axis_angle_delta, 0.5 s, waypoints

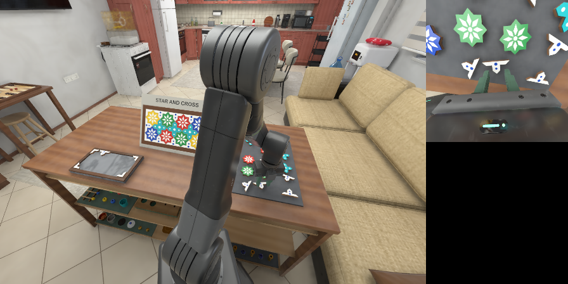R 282 -321 47, 0 1 -100, -17 -98 -1, 34. Base. Camera -86 -20 633, 75 -16 -64, -21 -98 0

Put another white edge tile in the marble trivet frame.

position: 0.2 0.2 0.0; rotation: -0.75 0.48 -0.46 0.1; gripper: 3.3
base: 0.0 0.0 0.0
